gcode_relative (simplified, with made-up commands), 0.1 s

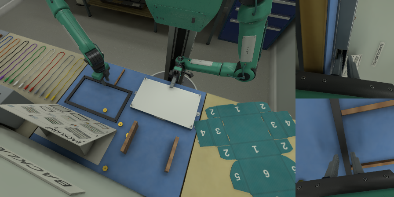R 390 -344 795, -1 0 -100, -100 0 1, 30. L 280 52 791, 100 -1 0, 0 0 100, 12. Base. Camera 793 131 1549, -44 -21 -87, -38 93 -3

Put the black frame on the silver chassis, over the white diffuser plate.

T2 G91 G1 X-8.5 Y-0.3 Z-0.3
